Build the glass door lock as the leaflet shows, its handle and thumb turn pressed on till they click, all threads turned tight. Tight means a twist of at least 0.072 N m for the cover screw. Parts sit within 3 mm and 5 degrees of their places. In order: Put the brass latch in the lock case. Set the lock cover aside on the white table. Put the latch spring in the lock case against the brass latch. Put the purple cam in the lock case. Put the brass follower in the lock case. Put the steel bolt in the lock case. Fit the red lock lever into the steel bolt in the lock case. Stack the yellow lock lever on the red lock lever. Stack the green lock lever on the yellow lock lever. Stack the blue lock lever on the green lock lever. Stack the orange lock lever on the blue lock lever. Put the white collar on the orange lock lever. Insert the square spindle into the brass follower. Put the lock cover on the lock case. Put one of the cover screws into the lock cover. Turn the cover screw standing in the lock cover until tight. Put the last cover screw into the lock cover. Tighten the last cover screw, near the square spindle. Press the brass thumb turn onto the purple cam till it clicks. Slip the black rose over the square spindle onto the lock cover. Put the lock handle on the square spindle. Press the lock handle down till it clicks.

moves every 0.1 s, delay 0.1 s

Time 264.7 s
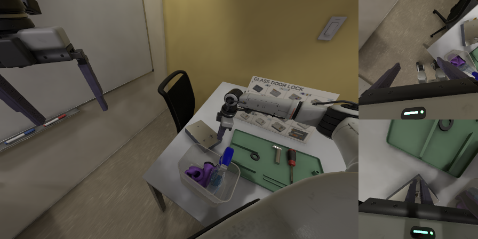C543 R557638361500600500488500401013e607555307 L433551309500600500592500540128e397495243 E477543

R500500500500445500500
R500500500500445500500
R500500500500445500500
R500500500501445500500
R500500500501445500500
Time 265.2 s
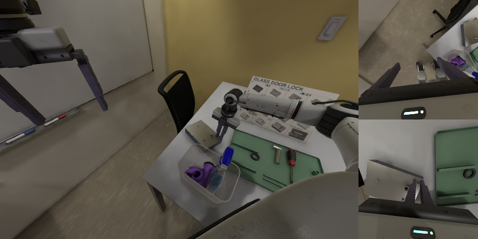C543 R557638361500600500579499439013e606554307 L433551309500600500592500540128e397495243 E477543

R500500500500445500500e500496501
R500500501500446500500
R500500501500446500500
R500500499500445500500
R500500499500445500500
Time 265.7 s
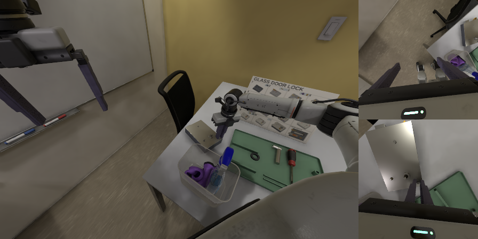C543 R557638361500600500594500535013e607553308 L433551309500600500592500540128e397495243 E477543

R500500500500445500500
R500500500500445500500
R500500500500445500500
R500500500500445500500
R500500500500445500500e499497502
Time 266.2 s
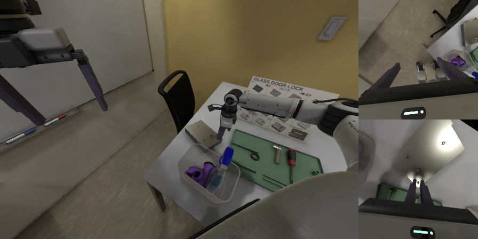C543 R557638361500600500518500598013e607553307 L433551309500600500592500540128e397495243 E477543

R500500500500446500500
R501500500500446500500
R501500500500445500500
R500500501500445500500
R500500501500445500500
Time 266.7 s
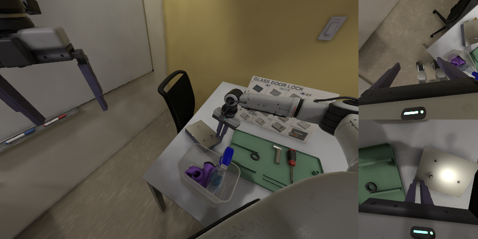C543 R557638361500600500425500566013e607552308 L433551309500600500592500540128e397495243 E477543

R500500500500445500500
R500500499500447500487e500496501
R500500500500464500500
R500500500500485500500
R500500500
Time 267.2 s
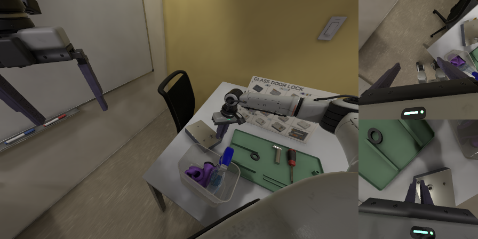C543 R557638361500600500402500481013e607551308 L433551309500600500592500540128e397495243 E477543

hold
hold
R501500500500502500500
R501500500500518500500
R501500500500540499500
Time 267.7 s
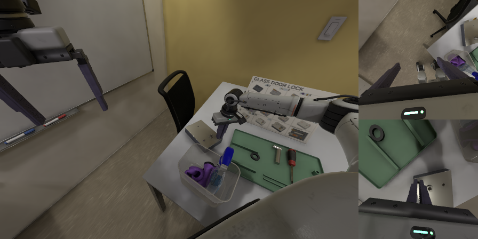C543 R557638361500600500402499482008e607551308 L433551309500600500592500540128e397495243 E477543

R501500500500552499500
R500500500500555500500
R500500500500555500500
R500500500500555500500
R500500500500555500500
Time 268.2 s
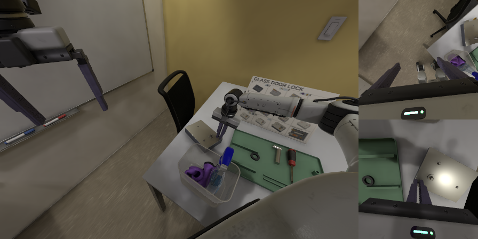C543 R557638361500600500429500571008e607552308 L433551309500600500592500540128e397495243 E477543

R500500500500555500500e499500501
R500500500500554500500
R500500500500554500500
R500500500500555500500
R500500501500555500500
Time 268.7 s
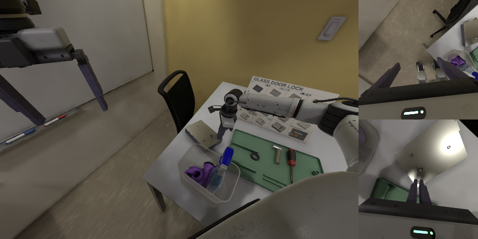C543 R557638361500600500524500597008e607553308 L433551309500600500592500540128e397495243 E477543

R500500501500555500500
R500500501500555500500e500499500
R500500501500555500500
R500500501500555500500
R500500501500555500500
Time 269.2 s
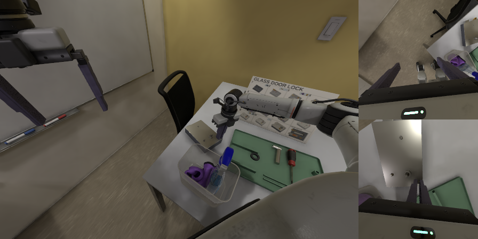C543 R557638361500600499596500530008e606553308 L433551309500600500592500540128e397495243 E477543

R500500501500555500500
R501500501500555500500
R501500501500555500500
R501500501500555499500e500500500
R501500501500555499500
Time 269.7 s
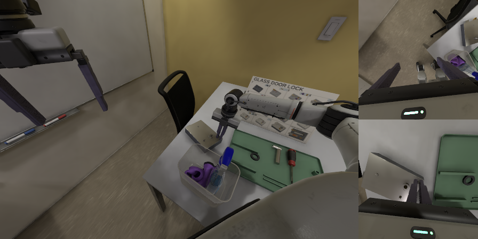C543 R557638361499600499575500433008e607555307 L433551309500600500592500540128e397495243 E477543

R501500501500555499500
R501500501500555499500
R501501501500555499500
R501501501500553500500
R501501501500536500500e500497501
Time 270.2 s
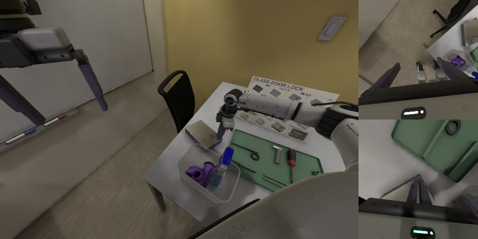C543 R557638361500600500482500402008e607556307 L433551309500600500592500540128e397495243 E477543

R501500500500515500500
hold
hold
R501500500500499499510
R501500500500500499506
R501500500500500500500
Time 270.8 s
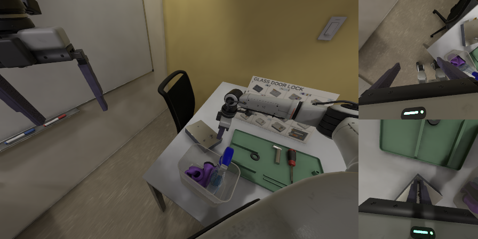C543 R557638361500600500460500408008e607555307 L433551309500600500592500540128e397495243 E477543

hold
hold
hold
R499500500500498500500
R500500500500481500500
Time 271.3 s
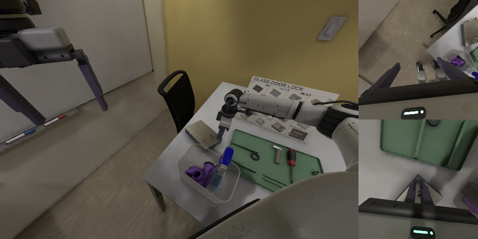C543 R557638361500600500460500408014e607555307 L433551309500600500592500540128e397495243 E477543

R500500500500460500500
R500500500500449500500
R500500500500446500500
R500500500501445500500
R500500500501445500500
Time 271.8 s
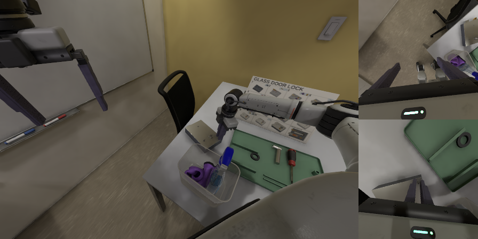C543 R557638361500600499528500404014e607554307 L433551309500600500592500540128e397495243 E477543

R500500500500445500500
R500500501500445500500
R500500500500445500500
R500500500500445500500
R500500500500445500500
